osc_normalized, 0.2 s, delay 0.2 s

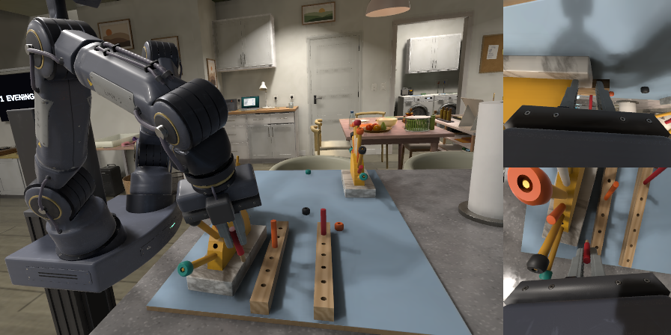R 506 -326 130, 6 38 -92, 95 26 17, 11. L 449 -87 55, 70 -20 -68, 26 97 -2, 30. Base. Camera 648 -762 361, -23 94 -25, 97 22 -7

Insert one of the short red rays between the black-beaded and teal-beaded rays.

[-0.079, -0.042, 0.009, 0.213, -0.037, 0.037, 0.99, -0.002, -0.003, 0.001, 0.000, 0.000, 0.000, 0.46, 0.000, 0.000, 0.000]
